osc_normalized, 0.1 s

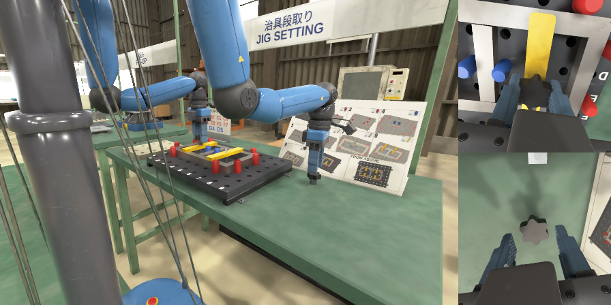R 484 -305 63, 0 0 -100, 99 16 0, 54. L 361 130 109, 0 0 -100, 7 100 0, 37. Base. Camera -187 -556 306, 69 66 -29, 69 -73 0

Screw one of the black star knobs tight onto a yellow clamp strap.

[0.000, 0.000, 0.000, 0.000, 0.000, 0.000, -0.15, 0.000, 0.000, 0.000, 0.000, 0.000, 0.000, -0.04, 0.000, 0.000, 0.000]
